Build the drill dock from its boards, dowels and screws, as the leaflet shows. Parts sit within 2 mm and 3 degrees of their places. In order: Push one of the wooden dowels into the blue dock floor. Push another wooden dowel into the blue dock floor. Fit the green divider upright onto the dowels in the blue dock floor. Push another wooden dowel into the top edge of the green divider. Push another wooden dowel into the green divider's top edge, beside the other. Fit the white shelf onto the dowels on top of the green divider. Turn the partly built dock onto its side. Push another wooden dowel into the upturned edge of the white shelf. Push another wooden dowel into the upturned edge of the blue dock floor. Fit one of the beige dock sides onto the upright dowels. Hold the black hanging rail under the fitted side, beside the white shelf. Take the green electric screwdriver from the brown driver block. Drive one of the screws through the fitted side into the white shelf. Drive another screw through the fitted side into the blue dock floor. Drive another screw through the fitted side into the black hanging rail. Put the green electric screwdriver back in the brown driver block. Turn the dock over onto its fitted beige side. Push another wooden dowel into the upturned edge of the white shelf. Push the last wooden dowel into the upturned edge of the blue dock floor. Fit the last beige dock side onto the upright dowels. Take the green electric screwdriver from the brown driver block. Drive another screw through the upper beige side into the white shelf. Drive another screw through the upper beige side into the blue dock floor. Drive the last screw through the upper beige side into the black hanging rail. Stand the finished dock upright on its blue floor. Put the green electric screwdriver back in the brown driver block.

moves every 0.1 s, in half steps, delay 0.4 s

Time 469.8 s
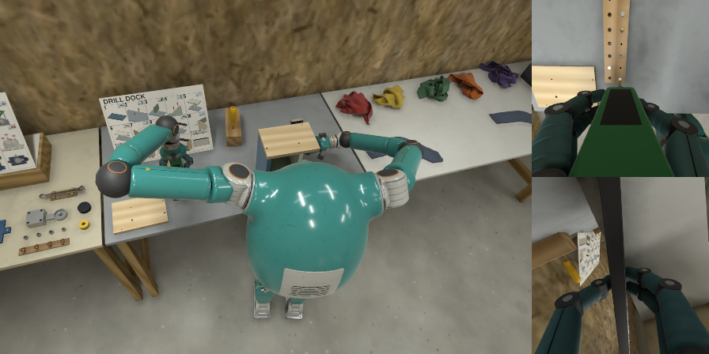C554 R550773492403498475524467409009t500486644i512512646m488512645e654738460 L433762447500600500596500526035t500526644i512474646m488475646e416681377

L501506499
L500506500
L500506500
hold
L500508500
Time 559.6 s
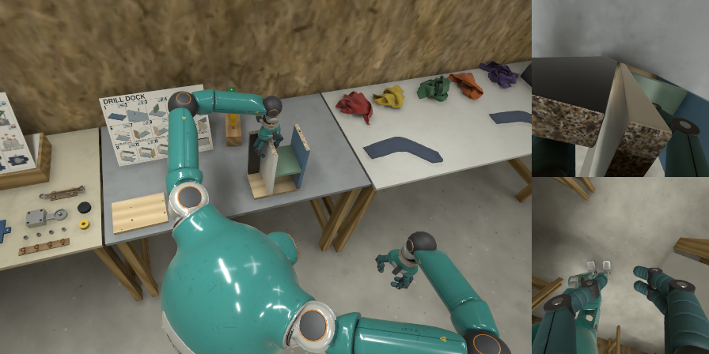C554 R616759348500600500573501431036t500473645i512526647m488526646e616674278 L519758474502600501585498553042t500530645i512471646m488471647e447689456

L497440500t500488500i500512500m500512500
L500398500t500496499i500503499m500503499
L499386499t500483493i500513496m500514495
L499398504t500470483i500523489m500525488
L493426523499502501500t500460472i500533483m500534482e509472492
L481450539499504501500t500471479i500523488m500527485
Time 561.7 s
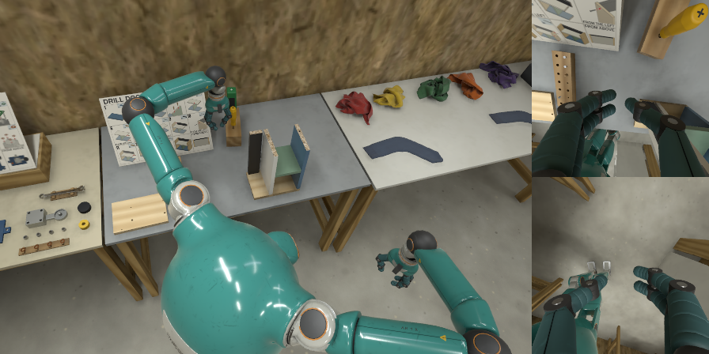C554 R616758348500600501573501431036t500473645i512526647m488526646e616674277 L466749495500600500593500536012t500515645i512486647m488486647e415685443

L420570458500506500500
L422570455e468498461
L427568453500504500500
L441562458500504500500
L453556466
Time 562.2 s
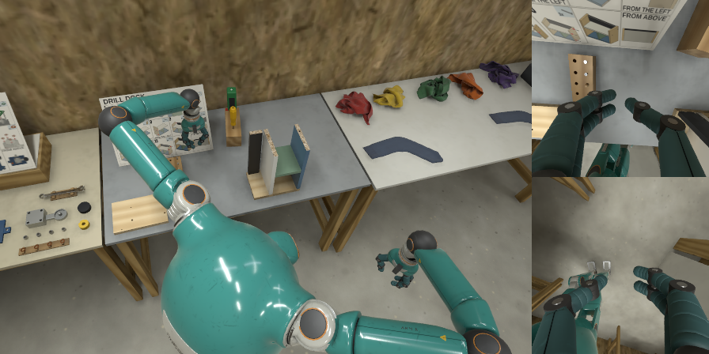C554 R616758348500600500573501431036t500473645i512526647m488526646e616674277 L443769486500600500595500531012t500515645i512486647m488486647e402684431

L472546480
L488538492
L497524497500502500500
hold
hold
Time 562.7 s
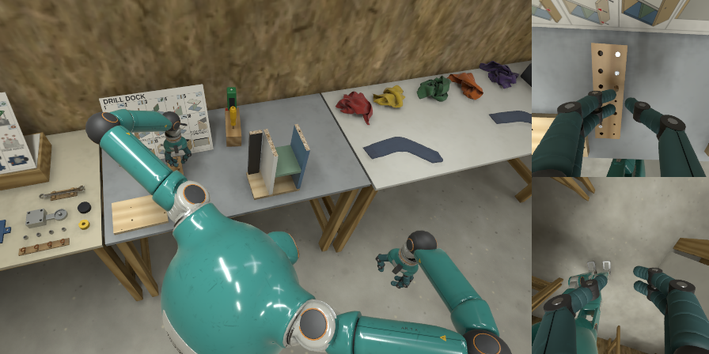C554 R616758348500600500573501431036t500473645i512526647m488526646e616674277 L426786475500600500596500528012t500515645i512486647m488486647e396683423

hold
L501506501
L501512501
L500520500
L499522499
L500518500
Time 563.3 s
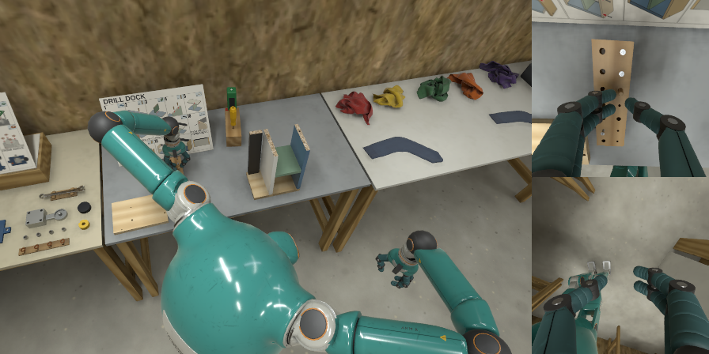C554 R616758348500600500573501431036t500473645i512526647m488526646e616674277 L426790474500600500596500527012t500515645i512486647m488486647e397684424

L500512500
L500506500
hold
hold
Lt500495500i500505500m500505500
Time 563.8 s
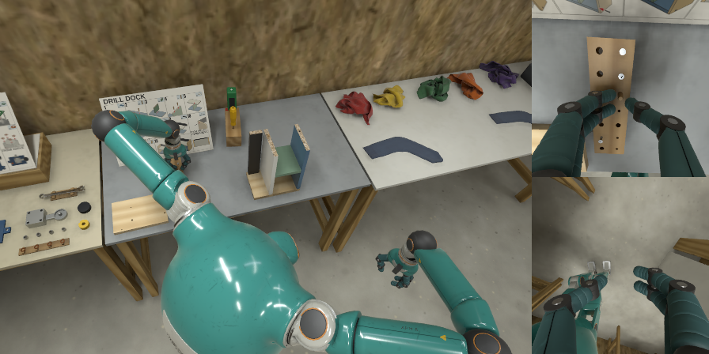C554 R616758348500600500573500431036t500473645i512526647m488526646e616674278 L426794474500600500596500527012t500515645i512486647m488486647e398685427

hold
Lt500495500i500505500m500505500
Lt500495500i500505500m500505500
Lt500495500i500506500m500505500
Lt500499499i500502499m500501499
Lt500497498i500504498m500502499
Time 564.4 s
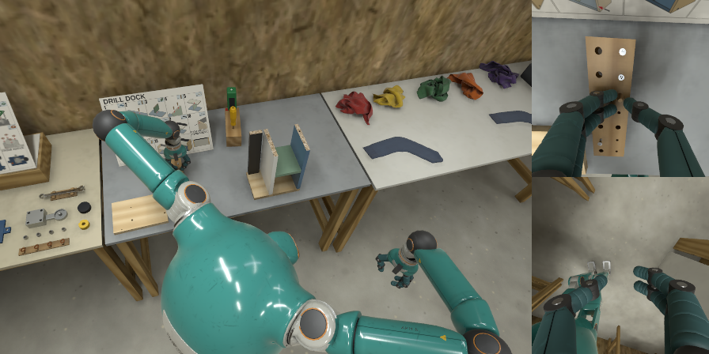C554 R616758348500600500573501431036t500473645i512526647m488526646e616674277 L426795474500600500596500527006t500512645i512489647m488489647e399685427

Li500504497
Lt500495498i500506498m500502499
hold
hold
L500494500m500501500
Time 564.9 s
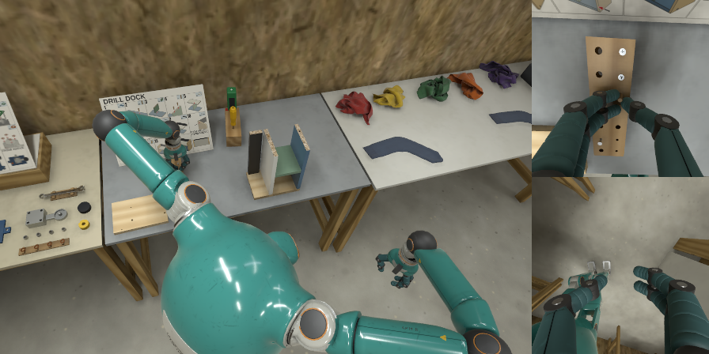C554 R616758348500600500573501431036t500473645i512526647m488526646e616674278 L426795474500600500596500527000t500509646i512491647m488494646e399685427

L500484500
L500474500
L501464501
L513448509
L528438517
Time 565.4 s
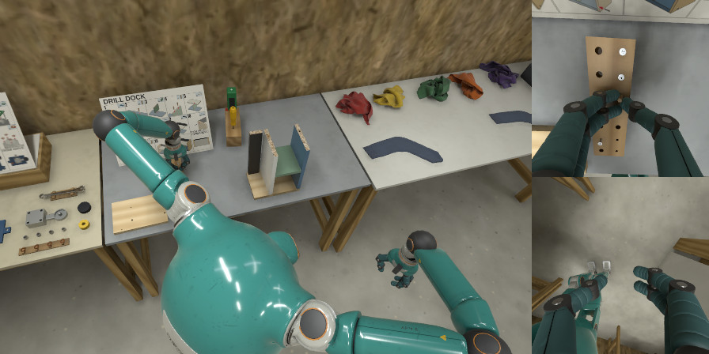C554 R616758348500600500573500431036t500473645i512526647m488526646e616674278 L426794474500600500596500527000t500508645i512491647m488496645e398685427

L547434529
L563432538
L572434543
L575436543
L574436540
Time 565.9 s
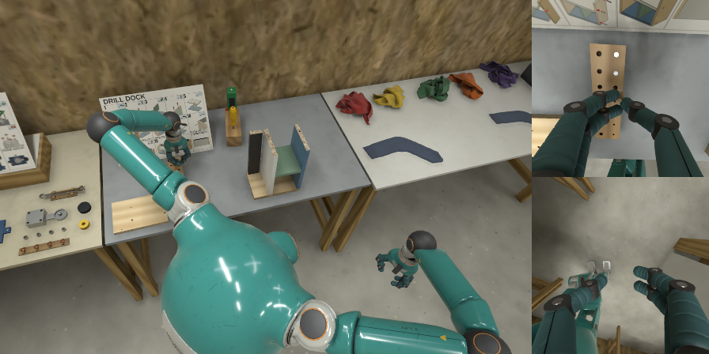C554 R616758348500600500573500431036t500473645i512526647m488526646e616674278 L429783476500600500596500527000t500508645i512491647m488496645e396683423

L576436538
L579438538
L580440537
L583442534e559502545
L584442529501500501500e563494546
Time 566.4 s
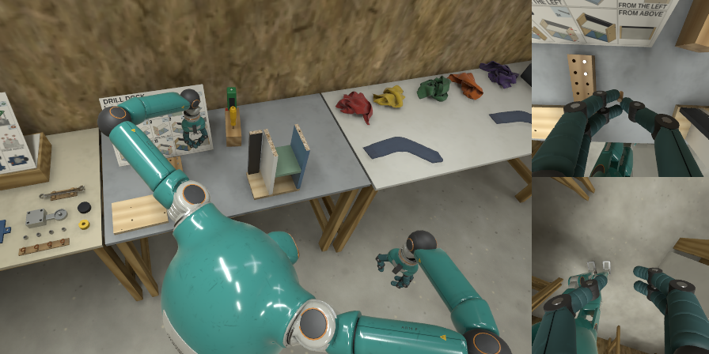C554 R616758348500600500573500431036t500473645i512526647m488526646e616674278 L448764487500600500596500527000t500508645i512491647m488496645e402684431

L586444526
L589448523
L592450518
L594454512
L598458504
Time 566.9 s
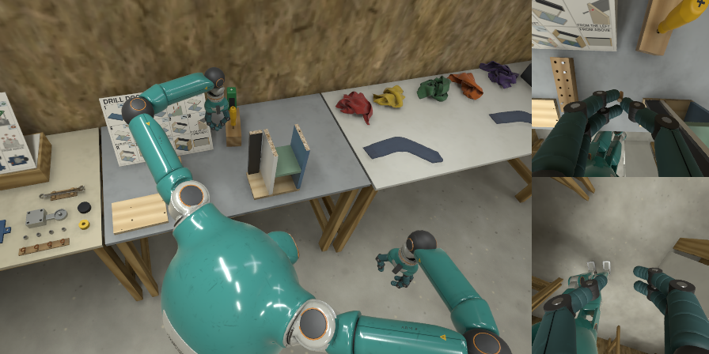C554 R616758348500600500573500431036t500473645i512526647m488526646e616674278 L470747496500600500596500528000t500508645i512491647m488496645e417685444

L599462497
L599466489
L600468482
L599472473t500497499i500507497e581482503
L597476466
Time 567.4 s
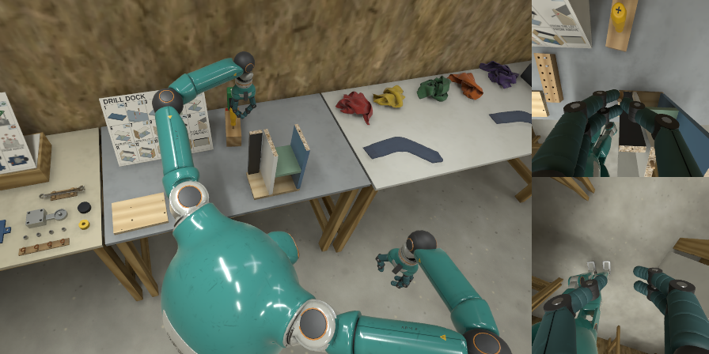C554 R616758348500600500573500431036t500473645i512526647m488526646e616674278 L496734500500600500596500528000t500508645i512491647m488496645e438684453

L596478462
L594478458
L592478454
L588480453
L566492462
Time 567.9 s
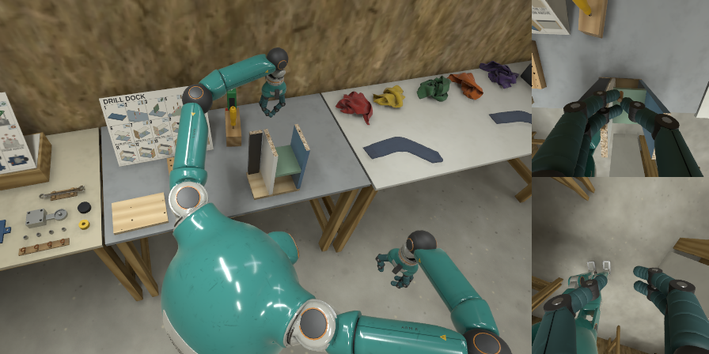C554 R616759348500600500573500431036t500473645i512526647m488526646e616674278 L523726494500600500596500528000t500509645i512491647m488496645e461680454

L541506475
L521518489
L508526497
L501518499
L500506500
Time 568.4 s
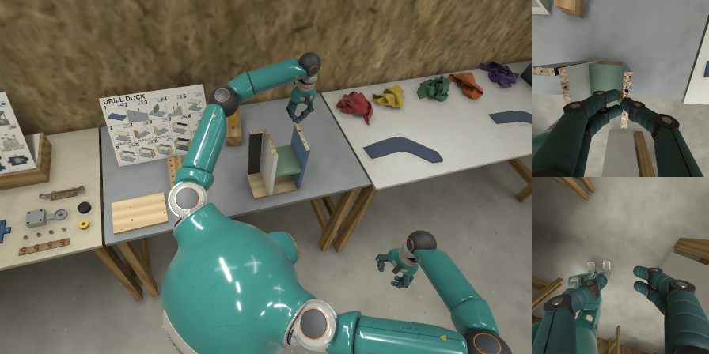C554 R616758348500600500573500431036t500473645i512526647m488526646e616674277 L546721482500600500596500528000t500509645i512491647m488496645e480678451

hold
hold
hold
L501516501500500508500
L501528501501500514500
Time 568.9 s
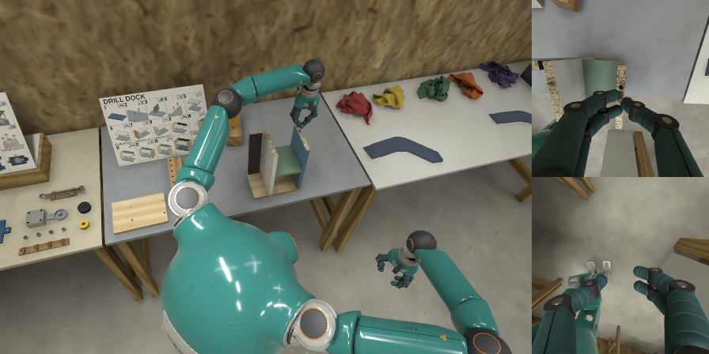C554 R616758348500600500573500431036t500473645i512526647m488526646e616674277 L549725480500600500596500528000t500509645i512491647m488496645e482680451

L501520501
L501506501
hold
hold
hold
hold
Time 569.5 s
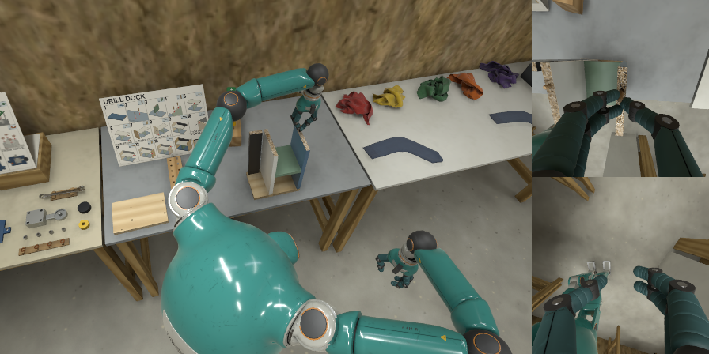C554 R616759348500600500573501431036t500473645i512526647m488526646e616674278 L550729480494600500596506528000t500509645i512491647m488496645e485681450

hold
L500502500
L500504500
L500506500
L500508500
